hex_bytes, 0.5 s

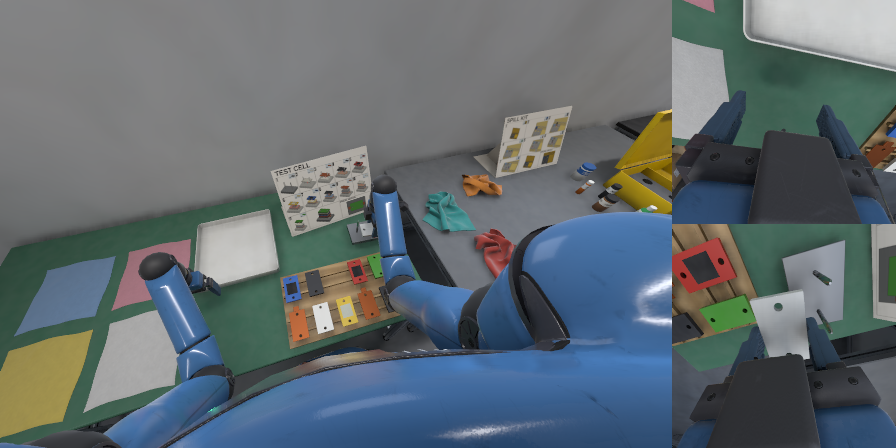R 146 721 498, -1 100 0, -17 0 99, 56. L -450 749 242, 0 100 0, 96 0 29, 94. Base. Head -17 54. Camera 1657, 0 81 58, 100 0 0

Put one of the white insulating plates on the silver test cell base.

845AE185B8197E574670C800800800800800800000800800800800800
